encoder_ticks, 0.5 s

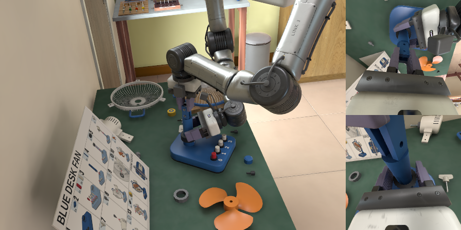R joints -7 -2 -54 72 -84 -81 -73, 321 -30 86, 84 -48 -26, -49 -87 1, 55. L joints 42 15 -85 106 -137 93 -65, 322 -29 192, -1 -1 -100, -46 89 0, 21. Torso joints 568. Base. Camera 898 770 812, -45 -70 -55, -80 59 -9
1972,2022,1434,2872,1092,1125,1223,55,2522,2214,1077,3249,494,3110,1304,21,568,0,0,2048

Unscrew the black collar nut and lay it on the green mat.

1999,2212,1324,3015,1115,1403,1188,45,2522,2218,1073,3247,486,3107,1302,0,567,0,0,2048
